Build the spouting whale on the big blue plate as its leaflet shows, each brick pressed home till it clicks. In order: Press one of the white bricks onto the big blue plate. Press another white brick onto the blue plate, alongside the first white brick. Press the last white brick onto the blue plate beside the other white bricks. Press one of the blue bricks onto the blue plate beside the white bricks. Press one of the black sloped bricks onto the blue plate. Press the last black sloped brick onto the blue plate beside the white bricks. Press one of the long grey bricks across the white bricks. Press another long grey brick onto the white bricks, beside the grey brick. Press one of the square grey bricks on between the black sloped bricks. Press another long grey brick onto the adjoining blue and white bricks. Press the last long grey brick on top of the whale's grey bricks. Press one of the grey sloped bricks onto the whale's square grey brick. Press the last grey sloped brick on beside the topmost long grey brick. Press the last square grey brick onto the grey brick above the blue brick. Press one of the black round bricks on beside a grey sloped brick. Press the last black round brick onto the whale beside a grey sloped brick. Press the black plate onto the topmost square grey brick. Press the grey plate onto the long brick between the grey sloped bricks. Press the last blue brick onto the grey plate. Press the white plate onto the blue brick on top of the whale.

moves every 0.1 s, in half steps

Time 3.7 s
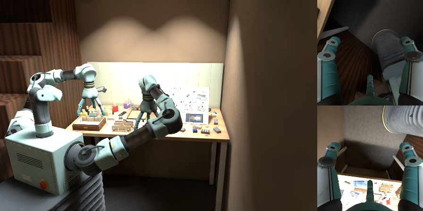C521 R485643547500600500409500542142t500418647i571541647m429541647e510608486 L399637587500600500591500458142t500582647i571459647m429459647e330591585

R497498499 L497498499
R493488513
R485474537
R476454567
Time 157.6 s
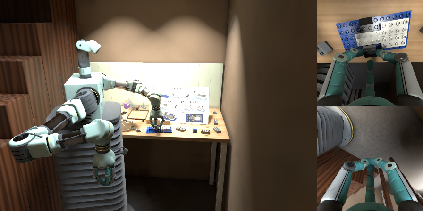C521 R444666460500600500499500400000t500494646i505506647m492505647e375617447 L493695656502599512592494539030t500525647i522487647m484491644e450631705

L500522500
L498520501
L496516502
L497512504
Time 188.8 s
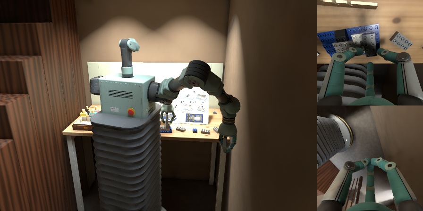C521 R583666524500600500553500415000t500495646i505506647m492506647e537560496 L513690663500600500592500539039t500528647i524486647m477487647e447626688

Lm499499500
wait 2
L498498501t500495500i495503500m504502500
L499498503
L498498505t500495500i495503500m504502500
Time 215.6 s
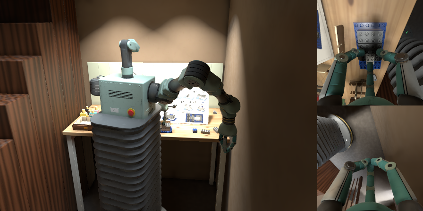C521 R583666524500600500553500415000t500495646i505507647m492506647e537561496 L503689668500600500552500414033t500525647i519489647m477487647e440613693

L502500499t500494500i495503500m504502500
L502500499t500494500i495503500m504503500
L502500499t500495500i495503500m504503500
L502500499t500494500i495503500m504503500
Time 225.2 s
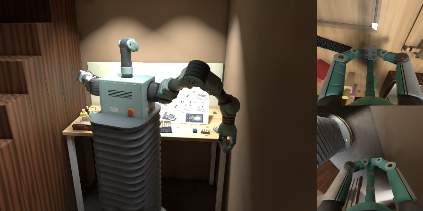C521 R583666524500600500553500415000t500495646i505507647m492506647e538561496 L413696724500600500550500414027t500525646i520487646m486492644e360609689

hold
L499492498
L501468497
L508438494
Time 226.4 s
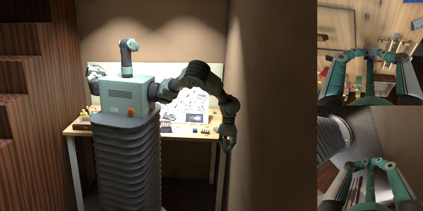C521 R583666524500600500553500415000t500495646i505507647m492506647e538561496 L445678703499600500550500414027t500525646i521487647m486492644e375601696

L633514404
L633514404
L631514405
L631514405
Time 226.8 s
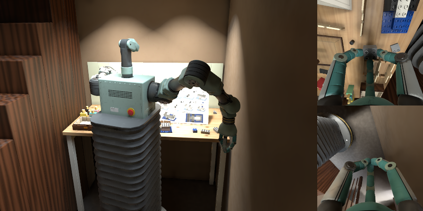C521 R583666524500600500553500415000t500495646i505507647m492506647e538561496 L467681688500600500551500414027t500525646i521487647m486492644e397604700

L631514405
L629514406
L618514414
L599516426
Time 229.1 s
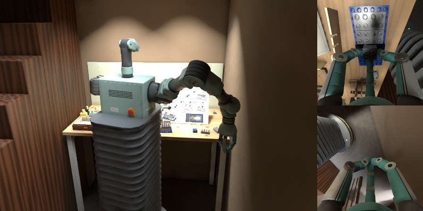C521 R583666524500600500553500415000t500495646i505507647m492506647e538560496 L494692668500600500550500413027t500525646i521487647m486492644e432615696

L497522499
L499518498
L501512497
L502508499
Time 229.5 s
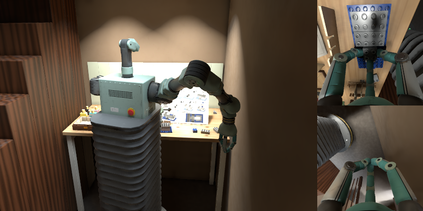C521 R583666524500600500553500415000t500495646i505507647m492506647e538560496 L495695668500600500550500413027t500525646i521487647m486492644e433617696

L502506499
L501504497
L500502496
L500500496
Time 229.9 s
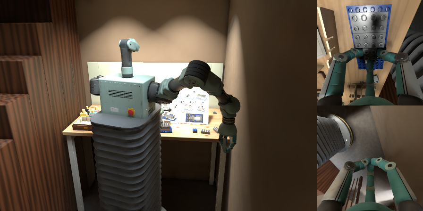C521 R583666524500600500553500415000t500495646i505507647m492506647e538560496 L495696668500600500550500413027t500525646i521487647m486492644e433618695

hold
hold
L498500501
L497500504
L497498506
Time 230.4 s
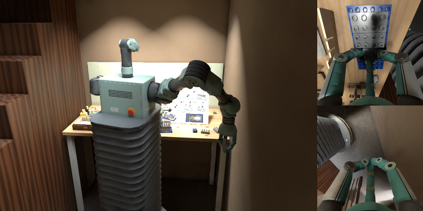C521 R583666524500600500553500415000t500495646i505507647m492506647e538560496 L495696668500600500549500413027t500525646i521487647m486492644e433618695

L497498504
L498498501
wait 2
L496498497t500497499i498503499
L496496497t500501500i499500500
Lt500502500i501499500m499499500
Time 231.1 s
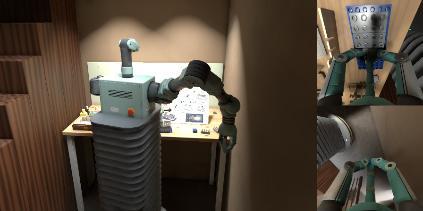C521 R583666524500600500553500415000t500495646i505507647m492506647e538560496 L495696668500600500549500413029t500526646i522486647m486492644e433618695

L497492499t500503500i502499500m497498500
L499486498i502499500
L499476498
L499468498i501500500m495497501
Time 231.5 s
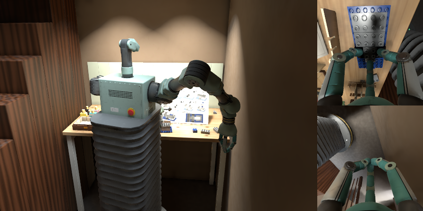C521 R583666524500600500553500415000t500495646i505507647m492506647e538560496 L495694668500600500550500413034t500528646i524485647m484490644e433617695

L496466497m494497502
L497472499m494497502
hold
Li500501500m497498501
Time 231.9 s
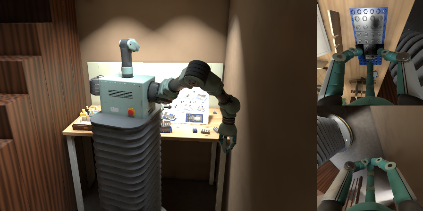C521 R583666524500600500553500415000t500495646i505507647m492506647e537560496 L495690668500600500549500413039t500528646i524485647m477487646e433614696

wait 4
L496498500
hold
hold
hold
L499498498t500497500i496503499m503502500
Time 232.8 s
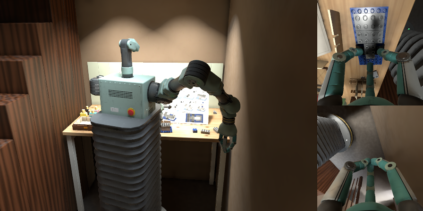C521 R583666524500600500553500415000t500495646i505507647m492506647e538560496 L495690668500600500550500413039t500528646i524486647m476486647e433613696

Lt500496500i495503499m504503500
L502498499t500496500i495503500m504503500
L502498499t500496500i496502500m504503500
L502498499t500496500i496502500m504502500
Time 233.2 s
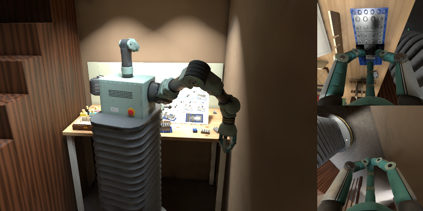C521 R583666524500600500553500415000t500495646i505507647m492506647e538560496 L496690668500600500550500413027t500522646i518490647m481489647e433613696

L502498499t500496500i496502500m505502500
L502498499t500496500i496502500m505502500
L502498499t500496500i496502500m505503500
L502498499t500496500i496503500m505503500
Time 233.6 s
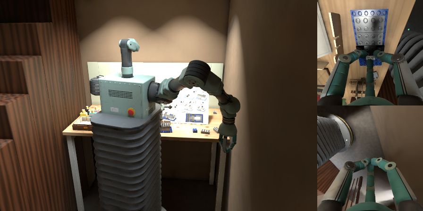C521 R583666524500600500553500415000t500495646i505507647m492506647e538560496 L496690668500600500550500413016t500517646i514492647m487492647e434613696

L502498499t500496500i496503500m505503500
L502498499t500496501i496503500m505503500
L502498499t500496501i495502500m505503500
L502496499t500495500i495502500m505503500
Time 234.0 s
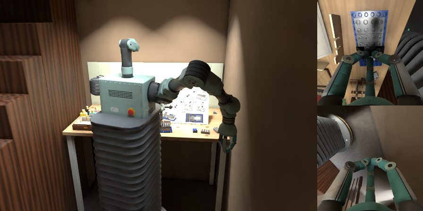C521 R583666524500600500553500415000t500495646i505507647m492506647e538560496 L497690668500600500549500413005t500512647i509495647m492495647e434614695

L502498499t500494500i495503500m505503500
L502504499502500499500t500494500i495503500
L500512500t500494500i496502499m503502499
Rt500504498 L497518499t500495497i493504496m508504496
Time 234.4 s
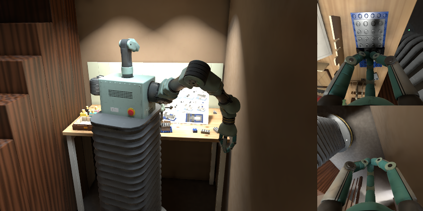C521 R583666524500600500553500415000t500495646i505507647m492506647e537560496 L498691668500600500549500413000t500508648i507496648m494496648e435614695

L497520499t500495497i493504496m506504496
L497526499t500492495i489507493m511507493
L497526499t500480488i474515480m525515480
L497528499t500471479i464520466m535520467
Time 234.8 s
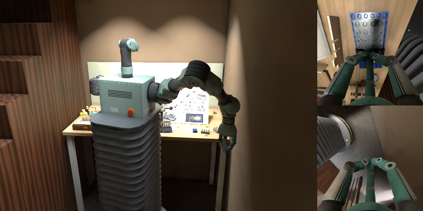C521 R583666524500600500553500415000t500495646i505507647m492506647e538560496 L498692668501600501549500413000t500506646i506497647m495497647e435615695

L496530502t500471479i464520465m535521466
hold
L495526503t500473481
L495516503
L495504503
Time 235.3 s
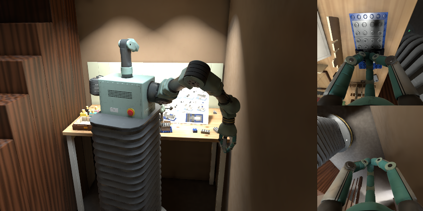C521 R583666524500600500553500415000t500495646i505507647m492506647e538561496 L498692668501600501549500413000t500505645i506497647m496496646e435615695

L495486503
L495470503
L495466503
Lt500472480
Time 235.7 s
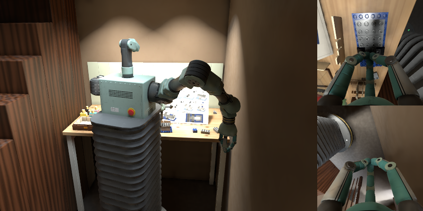C521 R583666524500600500553500415000t500495646i505507647m492506647e538560496 L498689669500600500549500413000t500505646i506497647m496497647e435613695

hold
hold
L499498498
Le504506498
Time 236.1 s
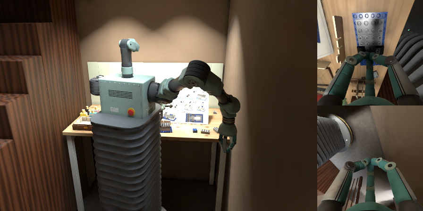C521 R583666524500600500553500415000t500495646i505507647m492506647e537560496 L498688668500600500549500413000t500505646i506497647m496497647e435612695

Lt500475482i467519469m532519470
Lt500481487i474516478m526515478
Lt500487492i481512486m518511487
L493482504t500494496i489507493m510506493
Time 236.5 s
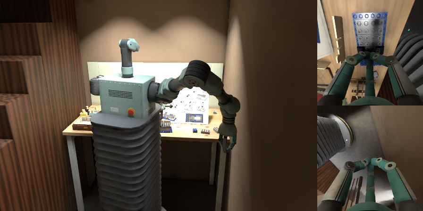C521 R583666524500600500553500415000t500495646i505507647m492506647e537560496 L498688668500600501549500413000t500507646i506498647m495497647e435613695

L486454512t500498499i496503497m503502498
L466432538t500498498
L438428571
L410434601
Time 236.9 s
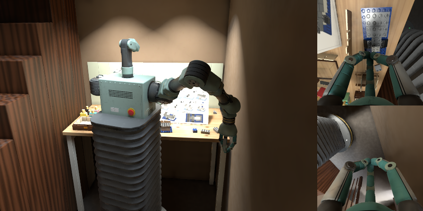C521 R584666524500600500553500415000t500495646i505507647m492506647e537560496 L492679675500600501549500413000t500508646i507497647m494497647e429606698

L393442619
L387448626e370456514
L388450628m504502497e377464505
L388450628
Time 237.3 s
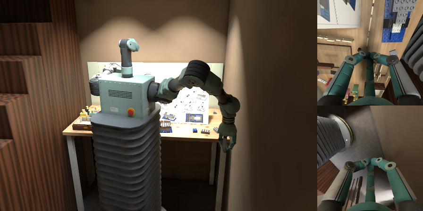C521 R583665524500600500553500415000t500495646i505507647m492506647e537560496 L476672693501600500549500413000t500508646i507497647m494497647e407598700

L390450627
L392452622
L401456612
L418474590
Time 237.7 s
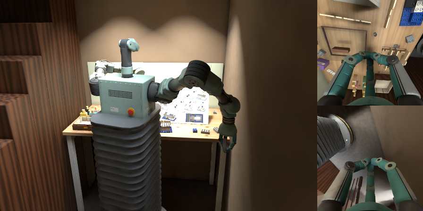C521 R583666524500600500553500415000t500495646i505507647m492506647e538561496 L459664714501600500549500413000t500508646i507497647m494496646e391593699

L444502561
L467518533
Li496503497
hold
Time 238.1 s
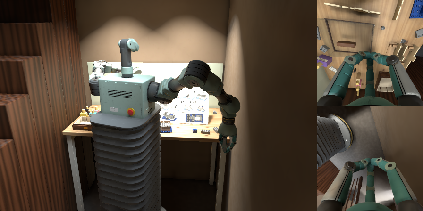C521 R583666524500600500553500415000t500495646i505507647m492506647e538561496 L452665722500600500549500413000t500508646i507497647m494496646e387593698

hold
L497500499
hold
B500501500
B497509500
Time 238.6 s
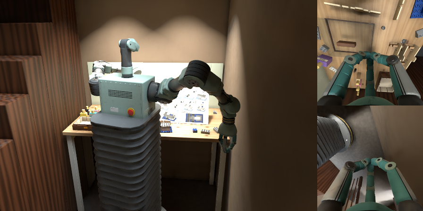C521 R583666524500600500553500415000t500495646i505507647m492506647e538561496 L452665722500600500550500413000t500508646i507497647m494496646e387594698

B492523500
B489534500
Rt500503498 B488536500
B491527500
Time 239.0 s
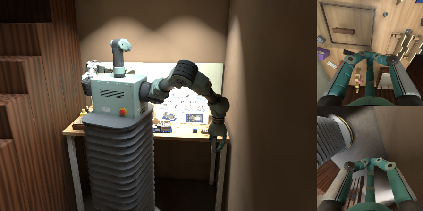C521 R568665525500600500553500415000t500495646i505507647m492506647e525560497 L437666723501600500550500413000t500508646i507497647m494496646e374594699

hold
hold
hold
hold
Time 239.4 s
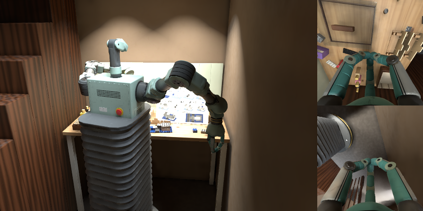C521 R570667525499600500553501415000t500495646i505507647m492506647e523561497 L439666723500600500549501413000t500508646i507497647m494496646e373594699

hold
hold
hold
hold
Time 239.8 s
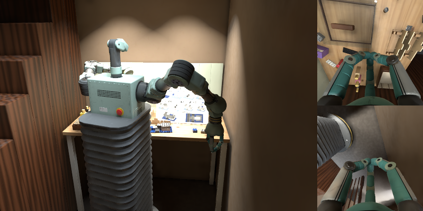C521 R567665525500600500553500415000t500495646i505507647m492506647e522560497 L436666723501600501550500413000t500508646i507497647m494496646e371594699

hold
Rt500504499
Lm505502498
hold
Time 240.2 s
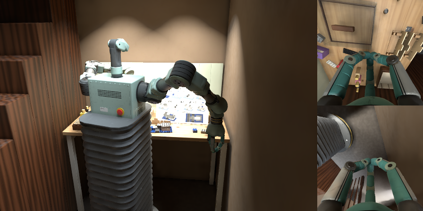C521 R569666525499600500553500415000t500495647i505507647m492506647e523561497 L438666723500600500549500413000t500508646i507497647m494496647e372594699

hold
R504476521t500502498i497498498m504498498
R517464545t500491500i506503500m495503500 Li495504497
R541480580t500483500i519511501m484509501
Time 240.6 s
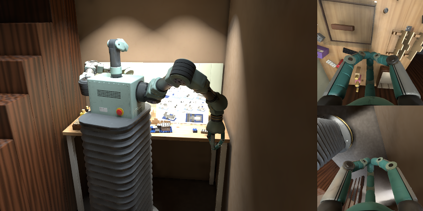C521 R570662529500600500553500415006t500490646i508508647m490507647e524559498 L437665723500600501549500413000t500508646i507498647m494496647e372594699

R563516605500498500500t500475500i523514500m480512500
R576552620500490500500t500480500i518510500m484509500
R582570627500478500500i510504499e643568563
R575574632502462499500i504500500e639580572
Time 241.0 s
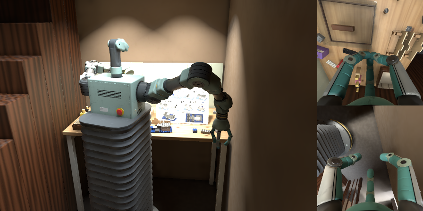C521 R582670548499600500559500419051t500467646i529519647m472517647e543564507 L437666723500600500549500413000t500508646i508498647m494496647e372594699

R566568639502448499500i501499500e627582580
R551556650501436497500i500499500m499500500e616582589 Lt500496498
R536544660501430497500m500499500e605584594
R523530666501424497500i499499500e592588594
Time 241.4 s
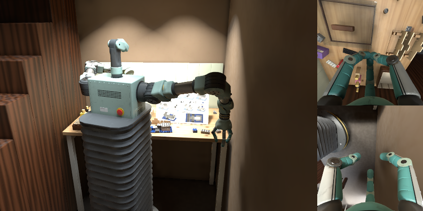C521 R590679569499600500580500440052t500467646i530518647m471517647e562578520 L437666723500600501549500413000t500508646i508498647m494496647e371594699

R512520672502418499500e582598593 Lt500496499
R504512672502414499500
R495504672502412499500i500499499
R489498670501414497500 Lt500496498
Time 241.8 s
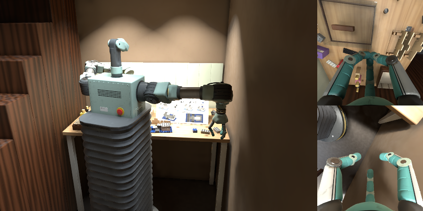C521 R592682601500600500599500489050t500467646i529517647m472517647e575594535 L437665723500600500549500413000t500508647i508497647m494496647e371593699

R485496670501414497500i500499500
R483494671500418500500
R484494673500420500500
R481494672500426500500
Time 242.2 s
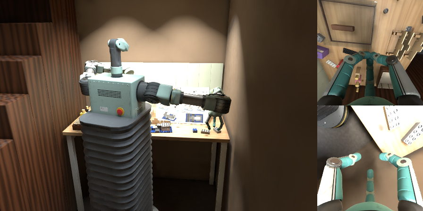C521 R590682629499600500594501535050t500467646i529517647m472517647e581616555 L437666723500600500549500413000t500508646i508497647m494496647e371593699

R476498666502432499500e499564667
R464516629501442497500e494536632
R458536585501454497500e492522590
R474546545501470497500e493516556
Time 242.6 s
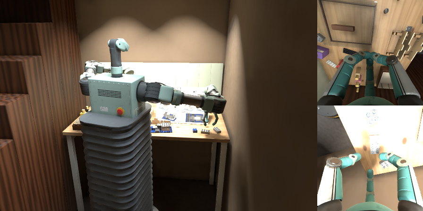C521 R586685648500600500579500561050t500467646i529517647m472517647e580624577 L437666723500600500549500413000t500508646i508497647m494496647e371593699

R498544526502484499500e494510537
R511528517 Lt500497498
R512516510
Li495503497
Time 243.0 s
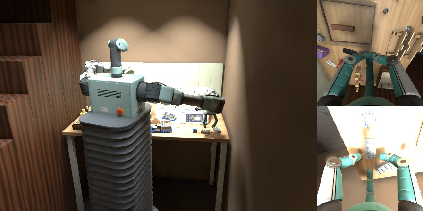C521 R586691653500600500575500566050t500467646i529517647m472517647e580625582 L437665723500600501549500413000t500508646i508497647m495496647e371593699

R500500500500500500500
hold
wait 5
R498496496
hold
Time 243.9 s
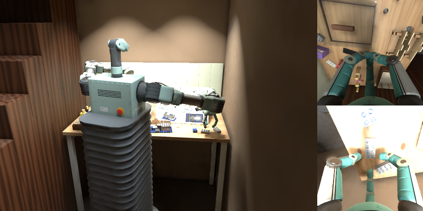C521 R587691653500600500575500566050t500467646i529517647m472517647e580625582 L437666723500600500549500413000t500508646i507497647m495496647e371593699

hold
hold
hold
R497506499
R499518498499498498500
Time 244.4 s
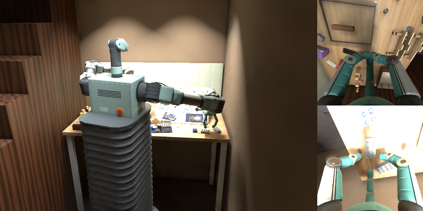C521 R587692652500600500575500566050t500467646i529517647m472517647e580625582 L437666723500600500549500413000t500508646i507497647m495496647e371593699

R500532500
R500540500
R498540501500498500500
R497538499
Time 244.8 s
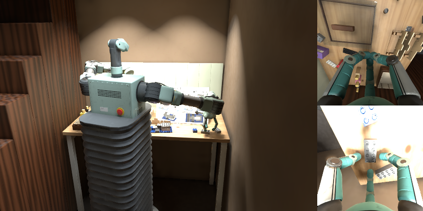C521 R587698653500600500574500567050t500467646i529517647m472517647e579628583 L437666723500600500549500413000t500508646i507497647m495496647e371593699

R497530499
R497522499
hold
R497504499
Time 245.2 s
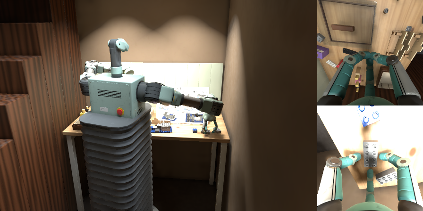C521 R587702653500600500574500567050t500467646i529517647m472517647e578630583 L437666723500600500549500413000t500508646i507497647m495496647e371593699

hold
hold
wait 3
Rt500508500i492495500m508495500
Rt500512500i489494500m511493500
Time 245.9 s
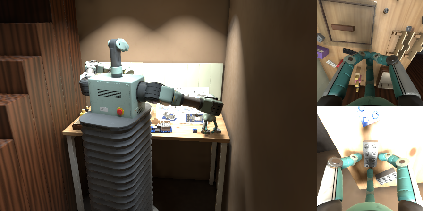C521 R587703653500600500574500567041t500471647i525514647m475515647e578630583 L437666723500600500549500413000t500508646i507497647m495496647e371593699

Rt500506500i495497499m504497499
Rt500503499i494497498m506496498
Rt500504498i494495497m505497497
Rt500506498i493494497m506497498
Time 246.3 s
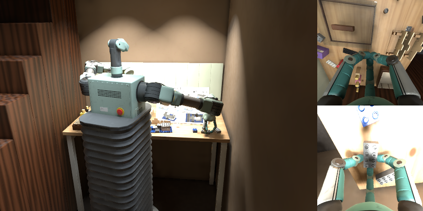C521 R587703653500600500574500567032t500475646i521513647m482510646e578630583 L437666723500600500549500413000t500508646i507497647m495496647e371593699

R499494498
R498490496t500504498i496495498m503499499
R498482496t500503499i497495499m501499500
R496476497
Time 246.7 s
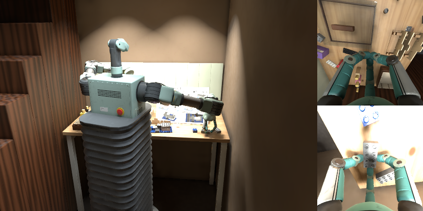C521 R587701652500600500574500567031t500475646i521513647m482510646e578630583 L437666723500600500549500413000t500508646i507497647m495496647e371593699

R497470499t500504499
R497466499
R497470499
Lt500496498
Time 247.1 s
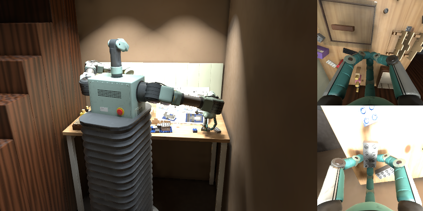C521 R587697653500600500574500567032t500475647i521513647m482510646e579628583 L437666723500600500549500413000t500508646i507497647m495496647e371593699

hold
hold
hold
R487470500500502500500
R470448502500508500500
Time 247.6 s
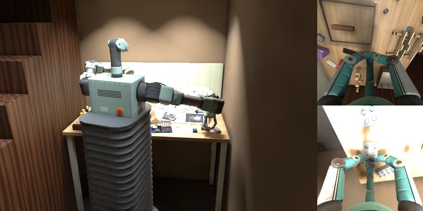C521 R586695653500600500574500567032t500475647i521513647m482510646e579627583 L437666723500600500549500413000t500508646i507497647m495496647e371593699

R430436509500530500500
R390446514500554500500
R358460517500582500500e489524535
R344468520500600500500e482538548
